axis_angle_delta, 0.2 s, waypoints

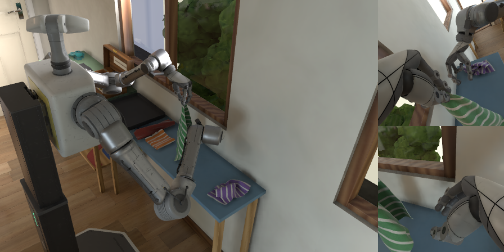R 599 -182 184, -5 62 -78, 100 8 0, 31, tips 15 27 134, 25 75 136, 7 74 135, -11 43 71. L 576 -43 332, 8 -18 -98, -38 90 -20, 0, tips 17 -42 136, 26 -52 135, 7 -52 136, -11 -46 60. Base. Camera -282 -1148 1137, 52 65 -56, 79 -61 3

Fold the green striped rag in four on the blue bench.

right position: 0.6 2.0 0.0; rotation: 0.83 0.08 -0.56 3.0; gripper: 3.1; thumb: 0.0 0.0 -0.1; index: 0.0 0.0 0.0; ring: 0.0 0.0 0.0
left position: 0.0 0.1 0.1; rotation: -0.04 0.00 -1.00 6.5; thumb: 0.2 -1.6 -0.5; index: -0.2 0.5 -0.2; middle: -0.1 0.6 -0.3; ring: 0.0 0.0 0.0
base: 0.0 0.0 0.0
